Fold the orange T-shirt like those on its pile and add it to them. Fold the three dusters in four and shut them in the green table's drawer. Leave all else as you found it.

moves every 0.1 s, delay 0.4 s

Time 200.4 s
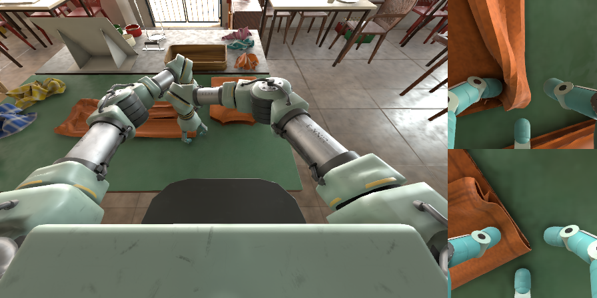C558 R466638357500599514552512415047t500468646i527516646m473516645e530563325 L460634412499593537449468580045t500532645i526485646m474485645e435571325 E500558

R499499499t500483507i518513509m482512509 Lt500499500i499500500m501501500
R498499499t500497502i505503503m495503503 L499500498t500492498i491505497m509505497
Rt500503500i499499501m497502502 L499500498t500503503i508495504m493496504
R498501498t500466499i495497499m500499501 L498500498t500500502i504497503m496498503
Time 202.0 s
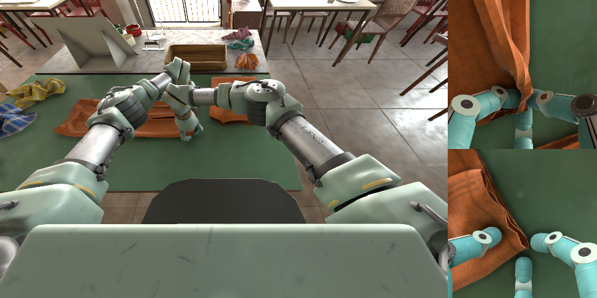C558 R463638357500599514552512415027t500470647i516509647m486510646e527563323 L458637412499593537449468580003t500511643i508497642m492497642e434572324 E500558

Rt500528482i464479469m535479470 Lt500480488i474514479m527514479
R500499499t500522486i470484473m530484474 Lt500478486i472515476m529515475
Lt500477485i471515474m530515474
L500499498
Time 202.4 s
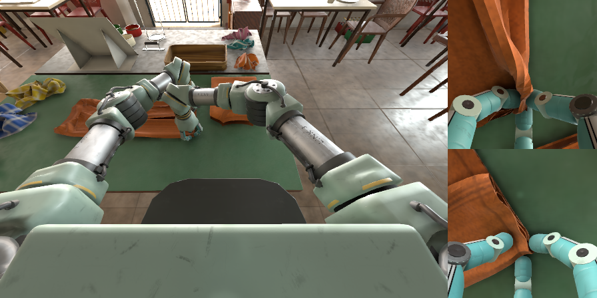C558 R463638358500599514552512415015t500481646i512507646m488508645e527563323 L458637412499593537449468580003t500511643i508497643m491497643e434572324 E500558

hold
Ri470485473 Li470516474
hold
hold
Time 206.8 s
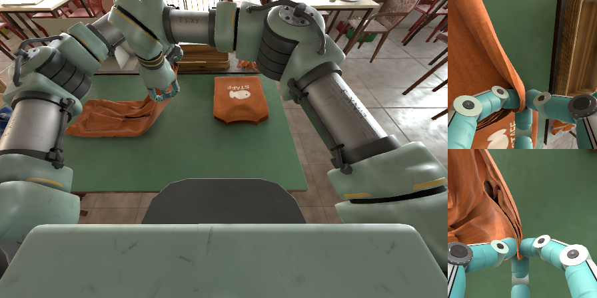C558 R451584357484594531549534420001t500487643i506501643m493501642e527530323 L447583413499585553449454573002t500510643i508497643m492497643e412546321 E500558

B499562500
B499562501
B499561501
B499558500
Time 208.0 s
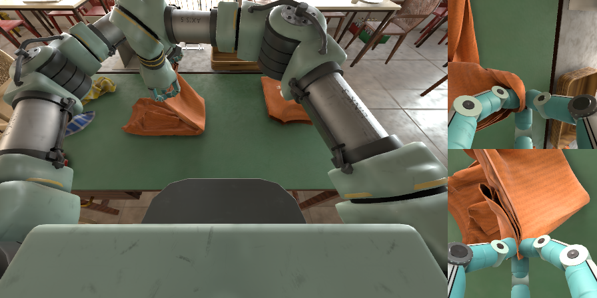C558 R452584357485594531549534420001t500487643i506501643m493501642e531530324 L448583413500585553449455573002t500510643i508497643m492497643e415545321 E500558

hold
hold
hold
hold
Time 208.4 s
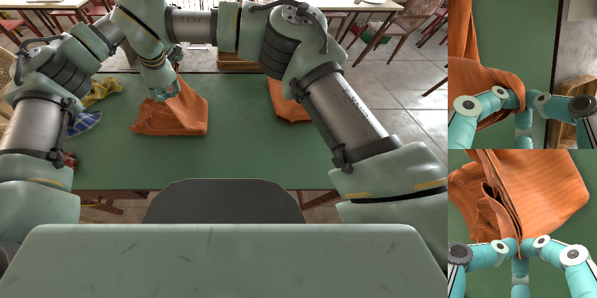C558 R452584357485594531549534420001t500487643i506501643m493501642e532530324 L448583413500585553449455573002t500510643i508497643m492497643e416545322 E500558

hold
hold
hold
hold
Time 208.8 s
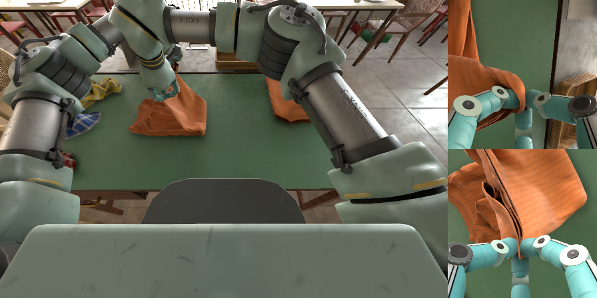C558 R451584357485594531549534420001t500487643i506501643m493501642e529530323 L447583413499585553449455573002t500510643i508497643m492497643e413546321 E500558

hold
hold
hold
R502499499 L502498498
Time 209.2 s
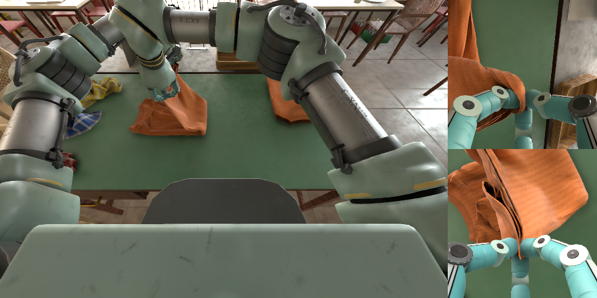C558 R451584357485594531549534420001t500487643i506501643m493501642e529530323 L447583413499585553449455573002t500510643i508497643m492497643e414546321 E500558

R504498499 L503498498 B500501500
R505498499 L505498498 B500503500
R506498498 L506498498 B500505500
R507499498 L507499499 B500506500
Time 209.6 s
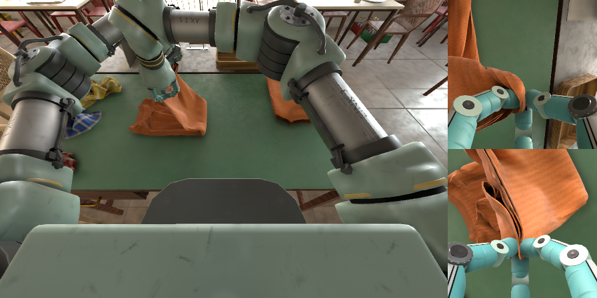C558 R451584357485594531549534420001t500487643i506501643m493501642e529530323 L447583413499585553449455573002t500510643i508497643m492497643e414546321 E500558

R508499498 L508499499 B500507500
R511499499 L511498499 B500508500
R513498499 L513498498 B500509500
R514498499 L515498498 B500510500
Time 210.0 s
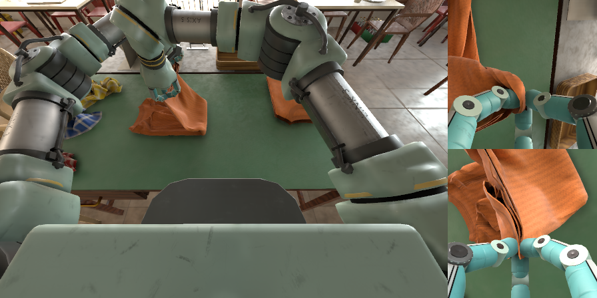C558 R452584357485594531549534420001t500487643i506501643m493501642e530530324 L448583413499585553449455573002t500510643i508497643m492497643e413546321 E500558

R516498499 L515498498 B500511500
R516499498 L516498498 B500512500
R518499498 L517498498 B500513500
R519499498 L519498498 B500514500
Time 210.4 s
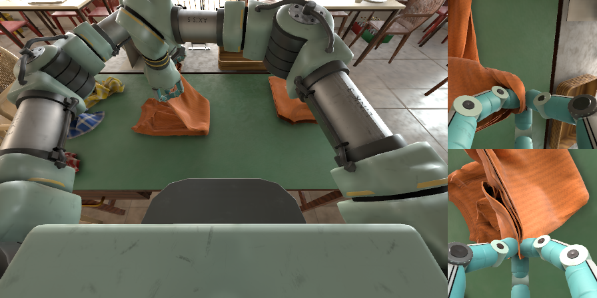C558 R455584357485594531549534420001t500487643i506501643m493501642e533530325 L451583413499585553449455573002t500510643i508497643m492497643e416545322 E500558

R520498499 L520498498 B501515500
R521498499 L521498498 B501515500
R521498499 L522499498 B500516501
R522499498 L522499498 B500516501
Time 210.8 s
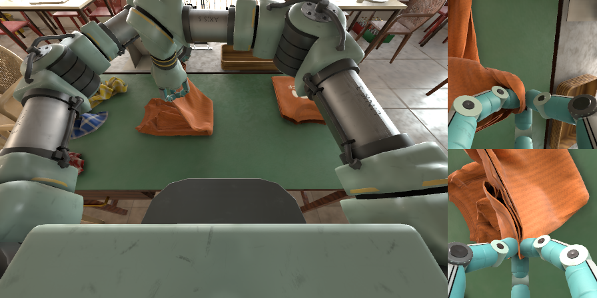C558 R460584357485594531549534420001t500487643i506501643m493501642e538530326 L456583413499585553449455573002t500510643i508497643m492497643e419545323 E500558

R523498498 L522497498 B500517500
R523498498 L523497498 B500517500
R524499499 L524498499 B500518500
R524499498 L524499498 B500517500
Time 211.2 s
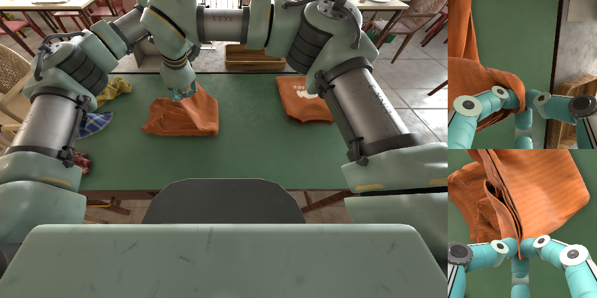C558 R466584357485594531549534420001t500487643i506501643m493501642e544530326 L462584413499585552449455573002t500510643i508497643m492497643e423545324 E500558

R524499498 L524499498 B500517500
R524499498 L523499498 B500517500
R524498498 L524498498 B501518500
R522498499 L523498498 B500517500
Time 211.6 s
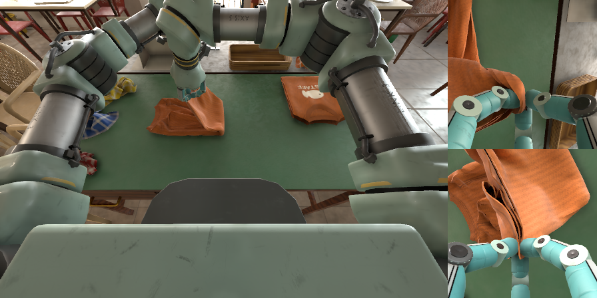C558 R473584357485594531549534420001t500487643i506501643m493501642e552529327 L469583413499585553449455573002t500510643i508497643m492497643e428544326 E500558

R521498499 L521498498 B500516500
R521499499 L521498498 B500516500
R521498498 L521498497 B501516500
R520499499 L520499498 B500515500
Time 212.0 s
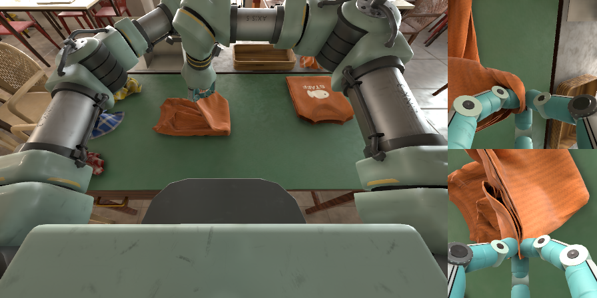C558 R481584357485594531549534420001t500487643i506501643m493501642e559529328 L477583413499585553449455573002t500510643i508497643m492497643e434544327 E500558

R519499498 L518499498 B500513500
R518499498 L518498498 B500513500
R517498498 L517498498 B500512501
R515499499 L516498498 B500511500
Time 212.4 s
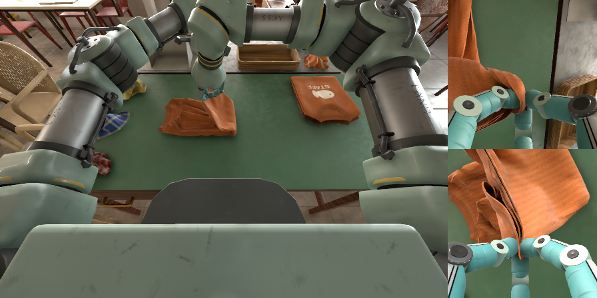C558 R488584357485594531549534420001t500487643i506501643m493501642e566529327 L484583413499585553449455573002t500510643i508497643m492497643e440543328 E500558

R513499498 L513499498 B500510500
R513499499 L513498498 B500509500
R511498499 L510499498 B500508500
R509498498 L509498498 B500506500
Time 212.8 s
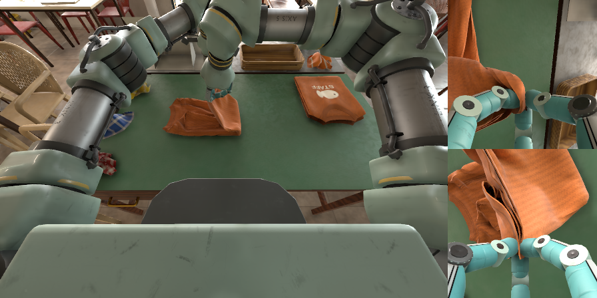C558 R493584357485594531549534420001t500487643i506501643m493501642e571529326 L489583413499585553449455573002t500510643i508497643m492497643e445543328 E500558

R508498498 L508498498 B500505500
R506499498 L505498498 B500504500
L504498498
R502499499
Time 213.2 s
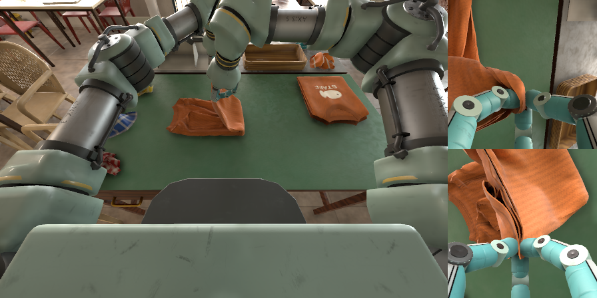C558 R498584357485594531549534420001t500487643i506501643m493501642e575529325 L493583413499585553449455573002t500510643i508497643m492497643e449543328 E500558

hold
hold
hold
hold
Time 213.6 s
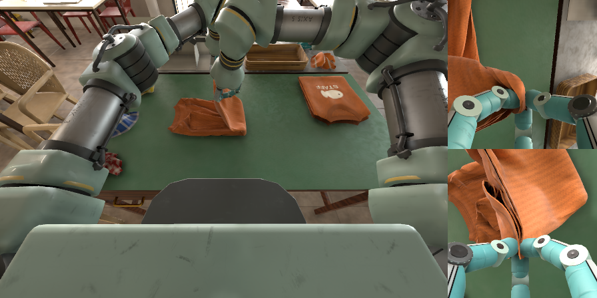C558 R500584357485594531549534420001t500487643i506501643m493501642e577529325 L496583413499585553449455573002t500510643i508497643m492497643e451542328 E500558

hold
hold
hold
hold
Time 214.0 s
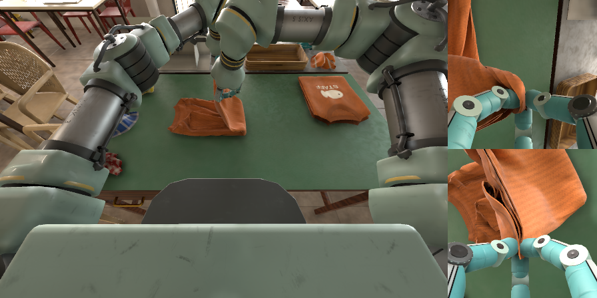C558 R500584357485594531549534420001t500487643i506501643m493501642e578529325 L496583413499585553449455573002t500510643i508497643m492497643e451542328 E500558

hold
R495502499 L494502498
R489506499 L489506498
R481512499 L481512498e483505500
R475516499 L475517498
R472519499 L471520498
R471521498 L470521498
R472522499 L471521498
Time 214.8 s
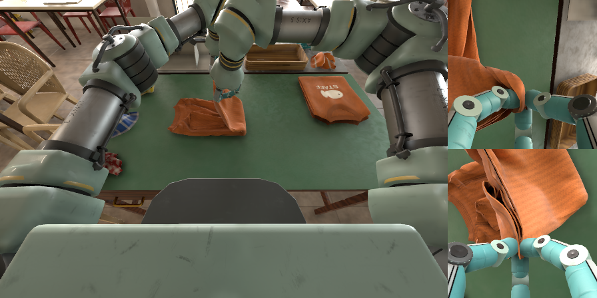C558 R499585357485594531549534420001t500487643i506501643m493501642e576530325 L495584413499585553449454573002t500510643i508497643m492497643e450543328 E500558

R473522499 L472521498
R473523499 L473523498
R474523499 L474523498
R475524498 L475524498
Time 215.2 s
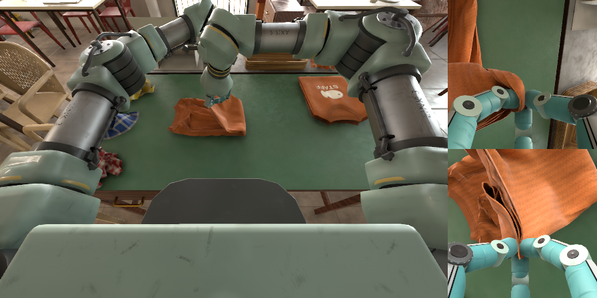C558 R491591357485594530549534420001t500487643i506501643m493501642e569534327 L487591413499585553449455573002t500510643i508497643m492497643e441546328 E500558

R476524499 L476524498
R477524498500500498500 L476524499499500497500
R477525498500501495500 L476525499497500494500
R477526498501501492500 L477525499496501491500
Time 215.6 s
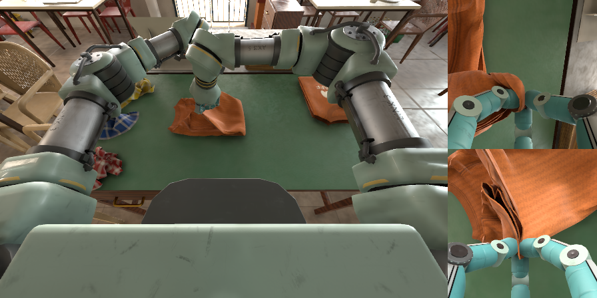C558 R482599357485594530549534420001t500487643i506501643m493501642e560539329 L478598413499585553449455573002t500510643i508497643m492497643e433551327 E500558

R477527499501501491500 L477526499496501490500
R478526499501501491500 L478527498496501490500
R479527499500501492500 L478527499496500490500
R480528498500501492500 L480528498496501490500
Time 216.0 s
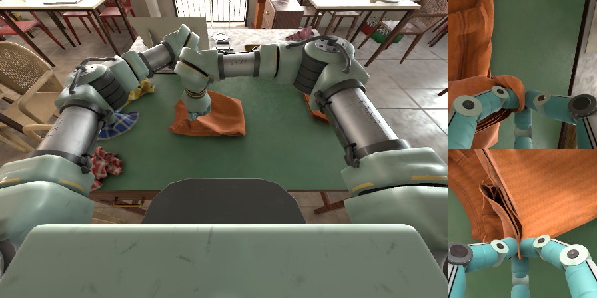C558 R474607357487594530549533419001t500487643i506501643m493501642e551544329 L470607413502586552448457573002t500510643i508497643m492497643e427557325 E500558

R481529498500500492500 L480528499496501490500
R481530499501500492500 L481529498497501490500
R482530499501501492500 L482528499497500490500
R485525499501501493500 L484525498497500492500
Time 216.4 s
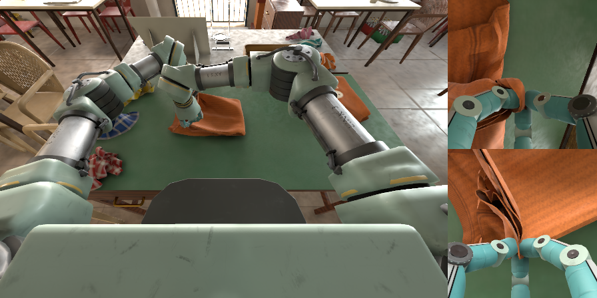C558 R467617357497595531551528419001t500487643i506501643m493501642e537547327 L463616413512587547444466576002t500510643i508497643m492497643e422563323 E500558

R489519498500501494500 L488519498498500494500
R494511498 L494511498499500496500
hold
hold
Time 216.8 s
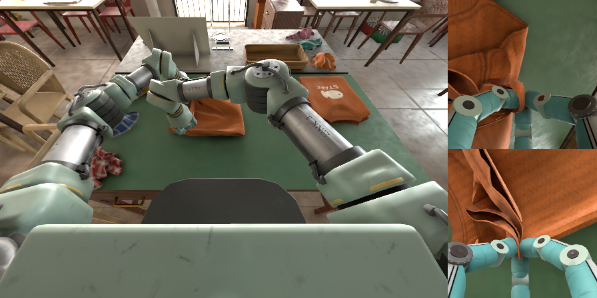C558 R461627357506595531553523419001t500487643i506501643m493501642e524553323 L457626413522587544441476578002t500510643i508497643m492497643e419570320 E500558

hold
hold
hold
hold
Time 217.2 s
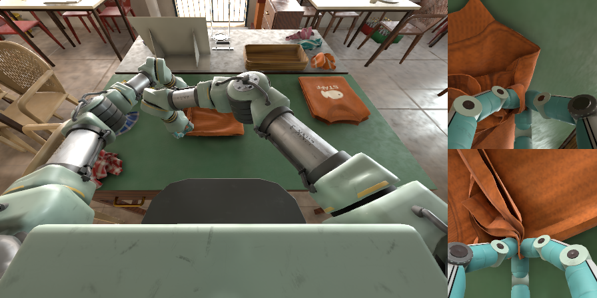C558 R458632357511594531554520418001t500487643i506501643m493501642e516557320 L454631413528586542440482578002t500510643i508497643m492497643e419573320 E500558

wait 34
R502498499500500501500
hold
Rt500520487i471486475m529486476 Lt500480487i473515477m527515477
R501499499500500501500t500519489i472487477m527487478 Lt500483490i476513482m524513482
R501499499500500502500t500516490i475488480m525489481 Lt500485491i478512484m522511484
